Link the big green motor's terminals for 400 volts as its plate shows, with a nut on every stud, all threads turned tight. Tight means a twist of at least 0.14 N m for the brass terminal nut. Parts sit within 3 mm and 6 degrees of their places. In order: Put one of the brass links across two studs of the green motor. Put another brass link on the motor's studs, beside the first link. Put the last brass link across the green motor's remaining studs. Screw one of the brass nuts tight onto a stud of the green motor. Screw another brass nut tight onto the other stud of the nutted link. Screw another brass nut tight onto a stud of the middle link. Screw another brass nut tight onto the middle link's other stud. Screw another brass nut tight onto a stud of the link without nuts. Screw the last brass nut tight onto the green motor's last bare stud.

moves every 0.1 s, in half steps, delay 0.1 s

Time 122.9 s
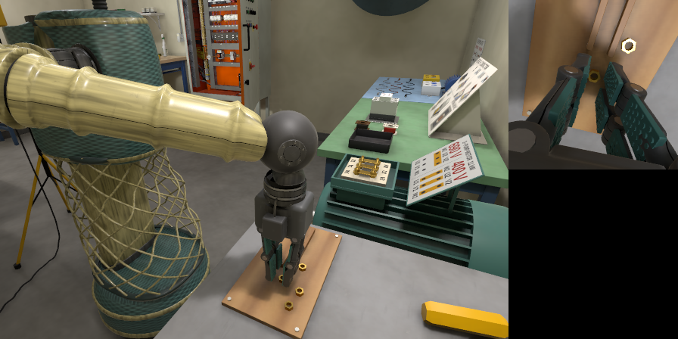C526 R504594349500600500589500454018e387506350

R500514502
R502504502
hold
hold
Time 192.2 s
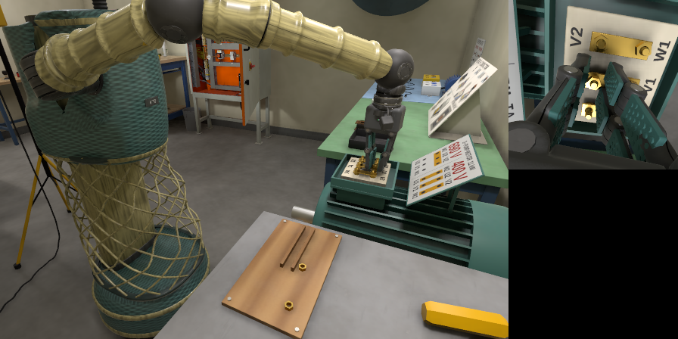C526 R573582428500600500420500560017e459492410

R500502502500486500500
R498500500500446500500
R498500500500410500500
R500500500500398500500
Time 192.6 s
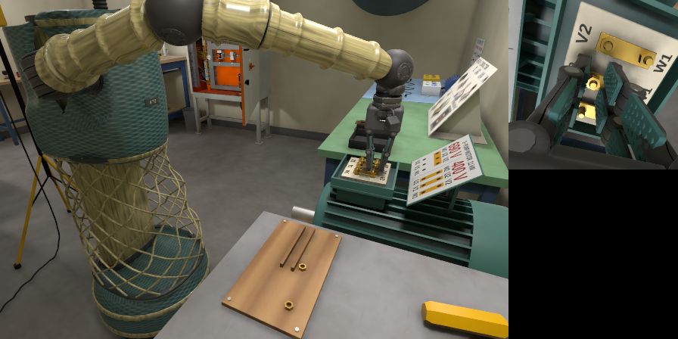C526 R573582428500600500404500526017e459494408

R502500502500396500500
R500500502500398502500
R500500500500396502500
R500498500500396500500
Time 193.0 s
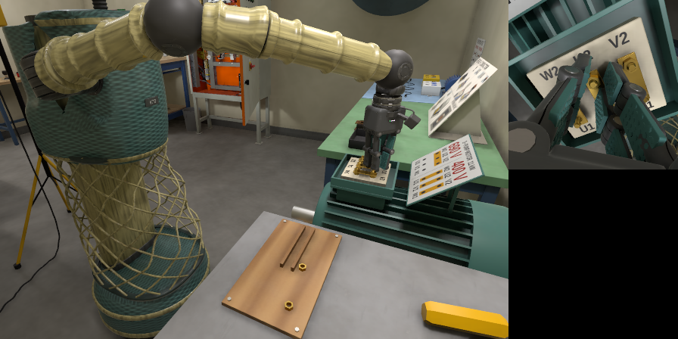C526 R573582428500600500414500449017e458498405

R498500500500396500500
R498500500500396500500
R500500502500396500500
R502500502500396502500
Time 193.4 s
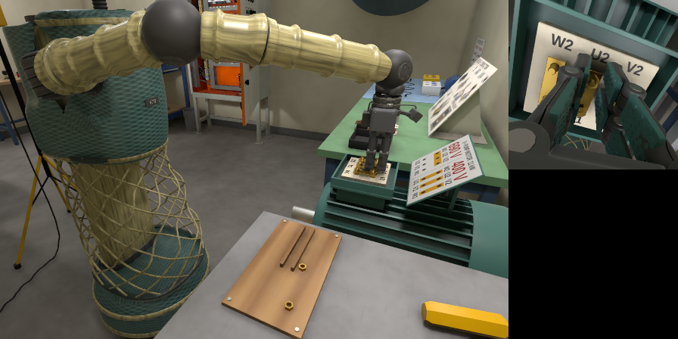C526 R573582428500600500476500403017e457502402

R500500500500396502500
R500500500500398500500
R498498500500400500500
R500498500500400500500
